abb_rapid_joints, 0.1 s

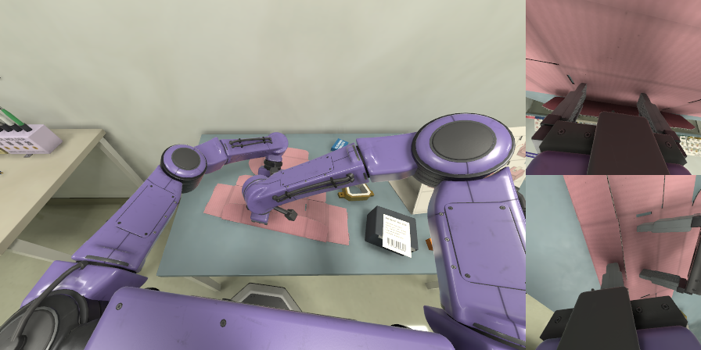R joints 115 4 59 111 -69 -70 37, 392 38 51, 23 -2 -97, 97 -10 23, 0. L joints 90 0 59 50 -6 -120 77, 470 33 21, -60 7 -80, -11 -99 0, 94. Torso joints 686. Base. Camera 121 9 615, 61 7 -79, 12 -99 0
T_ROB_R: MoveAbsJ [115.4,4.1,59.3,110.6,-68.6,-69.6,37.3], vmax, fine, tool0;
T_ROB_R: g_MoveTo 0.0;
T_ROB_L: MoveAbsJ [90.0,0.4,59.5,50.2,-5.7,-119.9,76.8], vmax, fine, tool0;
T_ROB_L: g_MoveTo 93.9;
Set_torso [685.6];
Set_base [0.0,0.0,0.0];

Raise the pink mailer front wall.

T_ROB_R: MoveAbsJ [111.5,2.9,57.1,106.6,-71.9,-68.5,35.9], vmax, fine, tool0;
T_ROB_L: MoveAbsJ [88.7,-0.3,59.3,48.3,-5.9,-120.2,75.9], vmax, fine, tool0;
T_ROB_L: g_MoveTo 94.0;
Set_torso [684.6];
